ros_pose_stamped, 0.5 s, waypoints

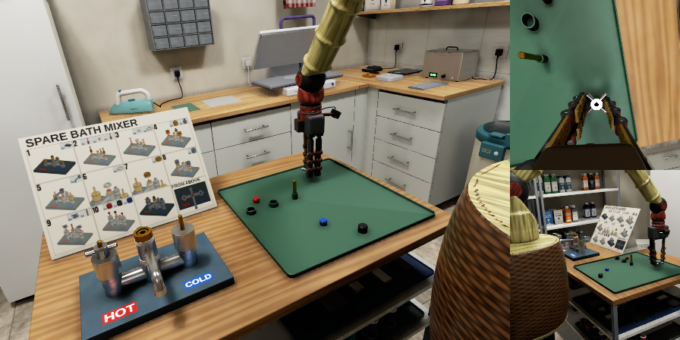R 699 -94 40, 0 1 -100, 95 -30 0, 36. Base. Camera -20 533 486, 78 -46 -42, -54 -84 -7
pose: {position: {x: 0.6989, y: -0.0937, z: 0.0403}, orientation: {x: -0.805, y: -0.593, z: -0.002, w: 0.003}}
gripper: {position: 0.0362}
base: {forward: 0.0000, left: 0.0000, turn_left: 0.000}

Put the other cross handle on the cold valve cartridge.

pose: {position: {x: 0.6716, y: -0.0154, z: 0.0999}, orientation: {x: -0.830, y: -0.558, z: 0.001, w: 0.003}}
gripper: {position: 0.0242}
base: {forward: 0.0001, left: 0.0001, turn_left: 0.000}
